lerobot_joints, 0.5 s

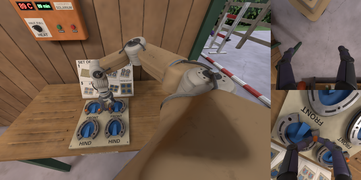R joints 90 33 -112 84 -68 2 68, 428 -293 59, 1 0 -100, 28 96 0, 9, tips 0 -15 146, 0 11 145. L joints 101 49 -118 124 -69 -6 111, 306 314 97, 0 0 -100, -63 77 0, 126, tips 0 74 147, 0 -73 147. Torso joints 538. Base. Head -56 44. Camera 65 -68 611, 40 -60 -70, -83 -56 0
{"right_j1.pos": 90.5, "right_j2.pos": 32.9, "right_j3.pos": -112.0, "right_j4.pos": 84.0, "right_j5.pos": -67.6, "right_j6.pos": 1.5, "right_j7.pos": 67.9, "right_grip.pos": 7, "right_thumb_x.pos": 0.0, "right_thumb_y.pos": -15.2, "right_thumb_z.pos": 145.9, "right_index_x.pos": 0.0, "right_index_y.pos": 10.7, "right_index_z.pos": 145.1, "left_j1.pos": 101.1, "left_j2.pos": 49.4, "left_j3.pos": -118.1, "left_j4.pos": 124.0, "left_j5.pos": -69.4, "left_j6.pos": -5.9, "left_j7.pos": 111.3, "left_grip.pos": 100, "left_thumb_x.pos": 0.0, "left_thumb_y.pos": 74.1, "left_thumb_z.pos": 146.5, "left_index_x.pos": 0.0, "left_index_y.pos": -73.0, "left_index_z.pos": 146.8, "t1.pos": 538.1, "forward.pos": 0.0, "left.pos": 0.0, "turn_left.pos": 0.0, "pan.pos": -56.3, "tilt.pos": 44.2}

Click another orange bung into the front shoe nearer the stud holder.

{"right_j1.pos": 89.5, "right_j2.pos": 32.4, "right_j3.pos": -112.2, "right_j4.pos": 83.1, "right_j5.pos": -66.9, "right_j6.pos": 1.2, "right_j7.pos": 67.5, "right_grip.pos": 0, "right_thumb_x.pos": 0.0, "right_thumb_y.pos": 2.5, "right_thumb_z.pos": 138.1, "right_index_x.pos": 0.0, "right_index_y.pos": -12.8, "right_index_z.pos": 132.7, "left_j1.pos": 101.1, "left_j2.pos": 49.3, "left_j3.pos": -118.1, "left_j4.pos": 123.9, "left_j5.pos": -69.4, "left_j6.pos": -5.8, "left_j7.pos": 111.3, "left_grip.pos": 100, "left_thumb_x.pos": 0.0, "left_thumb_y.pos": 74.0, "left_thumb_z.pos": 146.6, "left_index_x.pos": 0.0, "left_index_y.pos": -72.6, "left_index_z.pos": 146.9, "t1.pos": 537.9, "forward.pos": -0.1, "left.pos": -0.2, "turn_left.pos": 0.0, "pan.pos": -56.3, "tilt.pos": 44.2}
